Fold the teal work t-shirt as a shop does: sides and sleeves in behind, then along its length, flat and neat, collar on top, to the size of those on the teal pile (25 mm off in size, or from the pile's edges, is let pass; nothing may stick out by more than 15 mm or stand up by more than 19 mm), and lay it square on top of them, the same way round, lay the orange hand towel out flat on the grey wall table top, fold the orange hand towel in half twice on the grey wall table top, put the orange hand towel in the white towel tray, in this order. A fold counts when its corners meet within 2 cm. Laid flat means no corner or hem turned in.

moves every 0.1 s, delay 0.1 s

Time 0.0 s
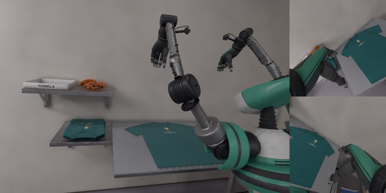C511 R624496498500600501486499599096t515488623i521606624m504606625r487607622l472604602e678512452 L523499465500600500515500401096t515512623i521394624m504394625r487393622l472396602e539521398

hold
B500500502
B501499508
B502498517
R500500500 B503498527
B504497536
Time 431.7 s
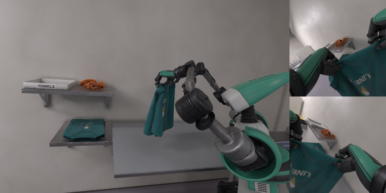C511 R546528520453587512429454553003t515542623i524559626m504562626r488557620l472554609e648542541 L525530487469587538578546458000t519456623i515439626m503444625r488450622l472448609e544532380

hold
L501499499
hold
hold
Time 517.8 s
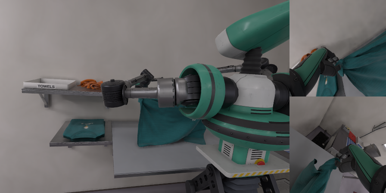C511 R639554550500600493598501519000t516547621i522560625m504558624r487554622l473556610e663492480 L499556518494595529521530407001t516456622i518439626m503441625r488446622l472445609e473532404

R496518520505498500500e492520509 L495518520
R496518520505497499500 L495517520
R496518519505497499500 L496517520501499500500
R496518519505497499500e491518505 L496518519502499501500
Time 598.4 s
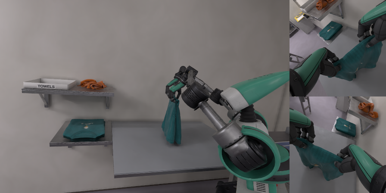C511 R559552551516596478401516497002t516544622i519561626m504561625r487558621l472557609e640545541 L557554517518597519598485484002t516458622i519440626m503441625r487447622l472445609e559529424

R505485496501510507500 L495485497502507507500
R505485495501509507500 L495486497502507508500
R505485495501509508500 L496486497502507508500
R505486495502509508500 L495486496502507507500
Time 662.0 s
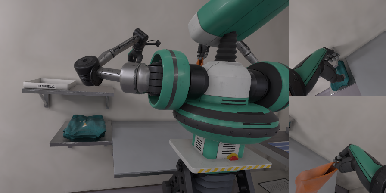C511 R588480515494595529479470593000t515538625i522551626m501551626r487547621l472549609e659497464 L487508495496598520522520405059t515491624i521416625m504416625r487416622l472413609e446512409

L500499500499500500500
hold
hold
hold
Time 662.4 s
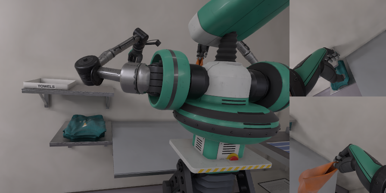C511 R588480514494596529479471593000t515538625i522551626m501551626r487547621l472549609e659497464 L487508496496598519522520404060t515491624i521416625m504416625r487416622l472413609e447512410

hold
R500502500 L500502499
R500506500e497510503 L500506500e501510502
R500511500e495519506 L500511500e501519505
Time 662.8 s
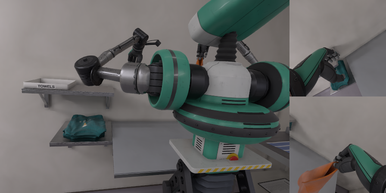C511 R588480515494596529479471593000t515538625i522551626m501551626r487547621l472549609e659497464 L487509495495598519522520404060t515491624i521416625m504416625r487416622l472413609e447512410

R500517500e493526508 L500518501e502527507
R499521501e494528507 L500521501e501528506
R500524501e495530507 L500525501e501531505
R500526500e497530506 L500526500e500530504
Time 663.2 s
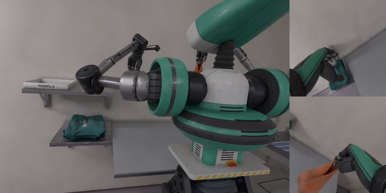C511 R588488515493596529479471593000t515538625i522551626m501551626r487547621l472549609e657506466 L487516496496598519522520404060t515491624i521416625m504416625r487416622l472413609e447521411

R500521500e496526506 L500522500e500527505
R500522500e496526507 L500522500e500527505
R500520500e495525507 L500520500e500527506
R500522500e496526507 L500523500e500527506
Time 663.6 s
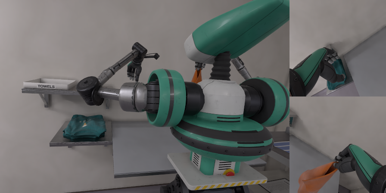C511 R588498515493596529479471593000t515538625i522551626m501551626r487547621l472549609e655518469 L487526496495598519522520404060t515491624i521416625m504416625r487416622l472413609e447533413

R500523500499500500500e496527507 L500524500e500529506
R500522500e496526507 L500523500e500528506
R500520500e496524507 L500519500e500525507
R500523500e496527508 L499523500499500500500e499527506
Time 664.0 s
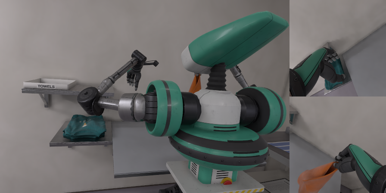C511 R588507515493596528479471593000t515538625i522551626m501551626r487547621l472549609e654529472 L487536496495598519521520404060t515491624i521416625m504416625r487416622l472413609e447544416

R499523500e495527508 L500523500e500528507
R499521501e496524508 L500521500e500525506
R500518500e497522507 L500519500e499523506
R501520500e496524508 L500521500e499526507
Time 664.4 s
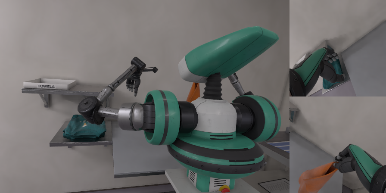C511 R588516516493596528479471593000t515538625i522551626m501551626r487547621l472549609e652540475 L487545496495598518521519404060t515491624i521416625m504416625r487416622l472413609e447554418

R500521499e496526509 L500521500e499527508
R500522500e496526509 L500522500e499528508
R500523500e497525509 L500523500e499529508
R500521500e499522507 L500522499500500499500e500529509
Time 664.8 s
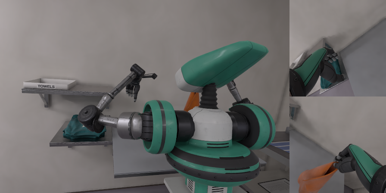C511 R588525516493596528479471593000t515538625i522551626m501551626r487547621l472549609e651550478 L487554496495598518521519404060t515491624i521416625m504416625r487416622l472413609e446565421

R500520499e502519506 L500520499e500527509
R500520498e504517505 L500520499e500527509
R500519498e504517504 L500519499e500526511
R501515499e502515505 L500516499e501525513
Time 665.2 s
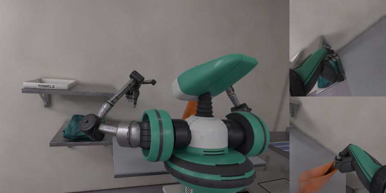C511 R588534515493596528479471593000t515538625i522551626m501551626r487547621l472549609e651558480 L487562496496598519522519404060t515491624i521416625m504416625r487416622l472413609e446576424

R501510499e500512505 L500510499e502520514
R500504498501500500500 L501504498501500500500e502512510
R500499497 Le501505504
hold
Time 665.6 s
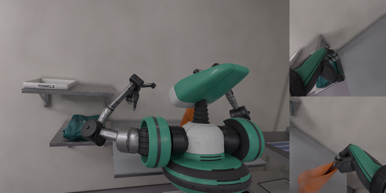C511 R588537515493596529479470593000t515538625i522551626m501551626r487547621l472549609e651563482 L487566496496598519522520404060t515491624i521416625m504416625r487416622l472413609e446585429

L500500499
hold
hold
hold
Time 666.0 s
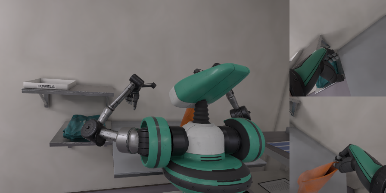C511 R588537514493595529479470593000t515538625i522551626m501551626r487547621l472549609e651563482 L487565495496598520522520404060t515491624i521416625m504416625r487416622l472413609e446585430

hold
hold
hold
hold
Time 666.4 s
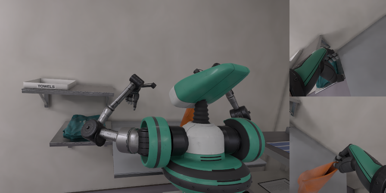C511 R588537514493595529479470593000t515538625i522551626m501551626r487547621l472549609e651563482 L487565495496598520522520404060t515491624i521416625m504416625r487416622l472413609e446585430

hold
hold
hold
hold
hold
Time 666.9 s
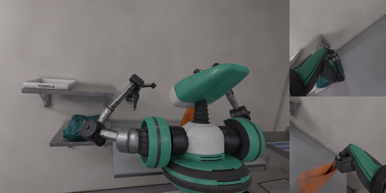C511 R588537514493595529479470593000t515538625i522551626m501551626r487547621l472549609e651563482 L487566495496598520522520404060t515491624i521416625m504416625r487416622l472413609e446585430

hold
hold
hold
hold
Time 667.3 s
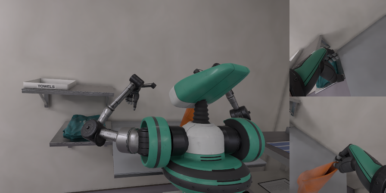C511 R588537514493595529479470593000t515538625i522551626m501551626r487547621l472549609e651563482 L487566495496598520522520404060t515491624i521416625m504416625r487416622l472413609e446585430

hold
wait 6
R499502502e504500498
R499504505e507499496
R498508510e509497494
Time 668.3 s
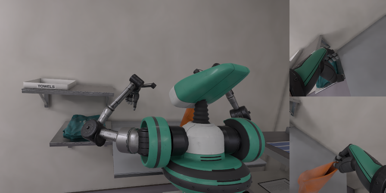C511 R588537515493596529479470593000t515538625i522551626m501551626r487547621l472549609e652563482 L487566495496598519522520404060t515491624i521416625m504416625r487416622l472413609e446585430

R497511516e511498493
R495516522e510501494
R494519525
R494523527
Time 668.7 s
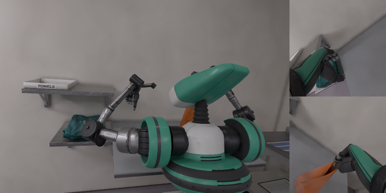C511 R586542521494596529479471593000t515538625i522551626m501551626r487547621l472549609e656562480 L487566495496598520522520404060t515491624i521416625m504416625r487416622l472413609e446585430

R495524527
R495524527
R495525526
R494525525501500501500
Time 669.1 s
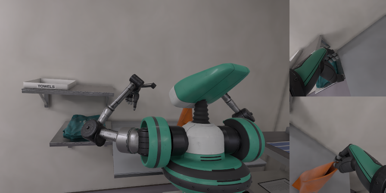C511 R584551532494596529479471593000t515538625i522551626m501551626r487547621l472549609e656567481 L487566496496598519522520404060t515491624i521416625m504416625r487416622l472413609e446585430

R495525525
R495525525502500500500
R495525525502500500500
R495526524502500500500
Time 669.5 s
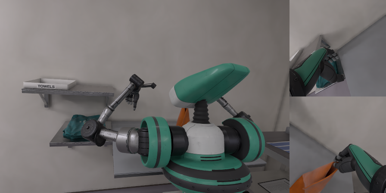C511 R581561542493595530479470593000t515538625i522551626m501551626r487547621l472549609e655573481 L487566495496598520522520404060t515491624i521416625m504416625r487416622l472413609e446585430

R495526524502500501500
R495526524502500501500
R495526524502500501500
R495525524502500500500
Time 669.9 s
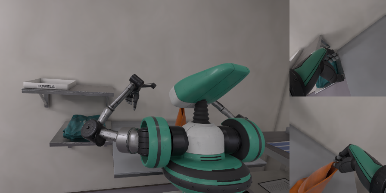C511 R579572553493595532479468592000t515538625i522551626m501551626r487547621l472549609e654578482 L487566495496598520522520404060t515491624i521416625m504416625r487416622l472413609e446585429

R495525524503500500500
R495525524
R495525524502500501500
R495524524502500501500
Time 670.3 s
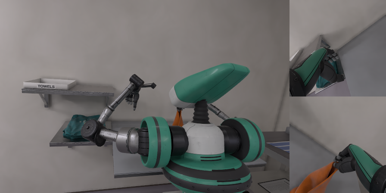C511 R577582563493594534479465591000t515538625i522551626m501551626r487547621l472549609e651582483 L487566495496598520522520404060t515491624i521416625m504416625r487416622l472413609e446585430

R495525524503500501500
R495525524
R495525523502500500500
R496524523503500500500
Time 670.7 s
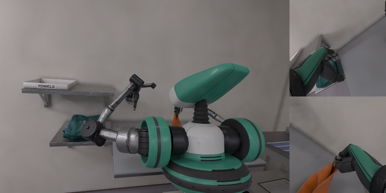C511 R574592573491593536479463591000t515538625i522551626m501551626r487547621l472549609e647587484 L487566495496598520522520404060t515491624i521416625m504416625r487416622l472413609e446585430

R495524523503500501500
R495524524503500501500
R495524524503500501500
R495523523503500501500e486505504
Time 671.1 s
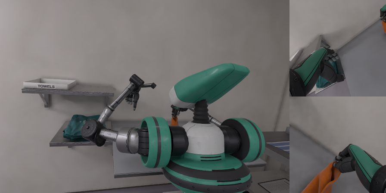C511 R572602583491592539479460589000t515538625i522551626m501551627r487547621l472549609e642590486 L487566495496598520522520404060t515491624i521416625m504416625r487416622l472413609e446585429

R496523523503501501500e485504504
R495522523504500501500
R495523523504500501500
R495522523504500500500
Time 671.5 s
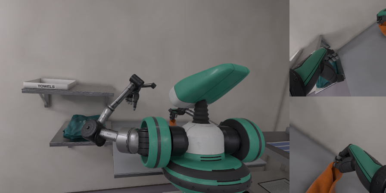C511 R570611593490590542480457588000t515538625i522551626m501551627r487547621l472549609e635592487 L487566496496598520522520404060t515491624i521416625m504416625r487416622l472413609e446585430

R496520522504500500500
R496517519504500501500
R497513515503501501500
R498508510503501501500
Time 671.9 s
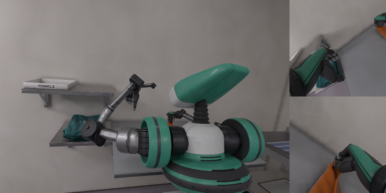C511 R568620602489588546480453586000t515538625i522551626m501551627r487547621l472549609e626594488 L487566496496598519522520404060t515491624i521416625m504416625r487416622l472413609e446585430

R499504506
hold
R500500501
hold
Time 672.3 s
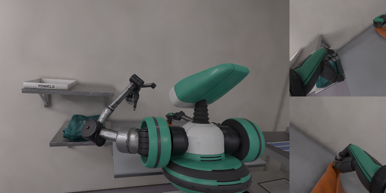C511 R567623605489587548481451585000t515538625i522551626m501551627r487547621l472549609e622595488 L487566495496598519522520404060t515491624i521416625m504416625r487416622l472413609e446585430

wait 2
R500497499 L501500500
R501493497 L502500500500499499500t500499500e498496497
R502487494499499500500 L505500501500499497500e497494496
R502482492 L507500502500499496500i500501500r500501500l500501500e498494498
